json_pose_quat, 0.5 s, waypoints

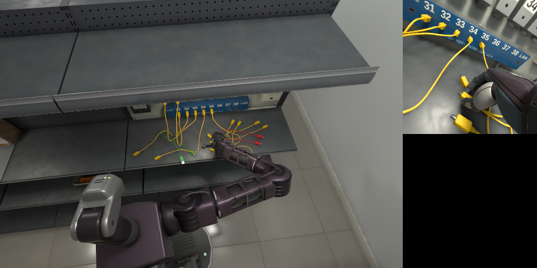R 416 -369 1065, 18 20 -96, 88 -46 8, 9, tips 13 29 105, 18 50 106, 3 49 105, -10 47 102, -23 45 91. Base. Camera -42 -179 2001, 48 -14 -87, -28 -96 -1
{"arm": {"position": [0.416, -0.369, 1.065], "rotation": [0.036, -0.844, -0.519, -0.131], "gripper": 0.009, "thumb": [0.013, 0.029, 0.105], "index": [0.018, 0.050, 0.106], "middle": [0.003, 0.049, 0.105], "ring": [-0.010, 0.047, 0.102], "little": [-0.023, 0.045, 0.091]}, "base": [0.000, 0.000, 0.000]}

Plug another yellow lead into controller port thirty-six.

{"arm": {"position": [0.415, -0.369, 1.063], "rotation": [0.039, -0.845, -0.518, -0.131], "gripper": 0.025, "thumb": [0.012, 0.020, 0.104], "index": [0.018, 0.058, 0.105], "middle": [0.003, 0.059, 0.105], "ring": [-0.010, 0.059, 0.102], "little": [-0.023, 0.057, 0.092]}}
